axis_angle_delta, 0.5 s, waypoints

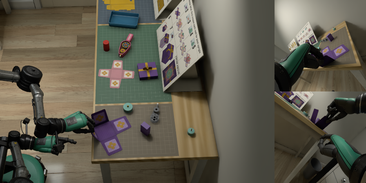R 430 41 737, 58 -5 -81, 81 -8 59, 0, tips 33 78 95, 29 110 121, 5 40 64, -10 38 59, -22 38 55. L 560 57 867, 40 17 -90, -83 -35 -43, 0, tips 15 -41 124, 23 -53 125, 6 -53 125, -10 -40 65, -21 -39 59. Base. Camera 705 -671 2154, 4 58 -81, 100 -6 1

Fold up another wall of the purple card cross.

right position: -0.1 0.4 0.1; rotation: 0.00 0.01 -1.00 1.7; thumb: 0.0 0.0 0.1; index: -0.1 -0.1 0.0; middle: 0.0 0.0 -0.1; ring: 0.0 0.0 0.0; little: 0.0 0.0 0.0
left position: -0.1 0.5 0.2; rotation: 0.00 0.01 -1.00 4.1; thumb: 0.4 -2.7 -1.3; index: -0.3 1.4 -0.7; middle: -0.1 1.3 -0.8; ring: 0.0 0.0 -0.5; little: 0.1 -0.1 -0.5
base: -0.1 0.0 0.0
